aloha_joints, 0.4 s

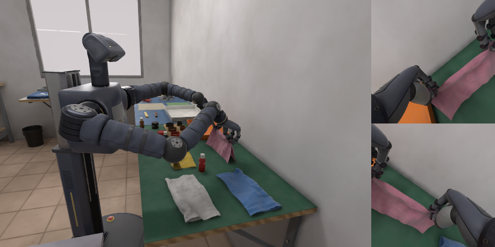R joints 72 -1 -62 70 34 -75 44, 649 119 115, 9 8 -99, 94 32 11, 0, tips 14 42 122, 23 51 126, 4 55 123, -13 47 122, -28 49 110. L joints 94 61 -97 108 53 -65 69, 597 296 112, 10 -1 -99, -98 -20 -10, 0, tips 15 -41 122, 22 -51 126, 5 -55 122, -12 -47 121, -28 -86 110. Torso joints 603. Base. Camera 449 -821 522, -4 94 -33, 100 5 3
[1.644, 1.067, -1.685, 1.888, 0.920, -1.137, 1.199, 0.00, 0.015, -0.041, 0.122, 0.022, -0.051, 0.126, 0.005, -0.055, 0.122, -0.012, -0.047, 0.121, -0.028, -0.086, 0.110, 1.250, -0.025, -1.088, 1.230, 0.595, -1.308, 0.767, 0.00, 0.014, 0.042, 0.122, 0.023, 0.051, 0.126, 0.004, 0.055, 0.123, -0.013, 0.047, 0.122, -0.028, 0.049, 0.110, 0.603, 0.000, 0.000, 0.000]

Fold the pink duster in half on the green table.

[1.671, 1.064, -1.663, 1.875, 0.925, -1.153, 1.173, 0.00, 0.021, -0.077, 0.100, 0.018, -0.023, 0.111, 0.005, -0.050, 0.120, -0.012, -0.047, 0.121, -0.027, -0.086, 0.109, 1.306, -0.033, -1.103, 1.187, 0.621, -1.279, 0.765, 0.00, 0.021, 0.078, 0.100, 0.017, 0.023, 0.111, 0.004, 0.050, 0.121, -0.013, 0.047, 0.122, -0.028, 0.049, 0.110, 0.602, 0.000, 0.000, 0.000]
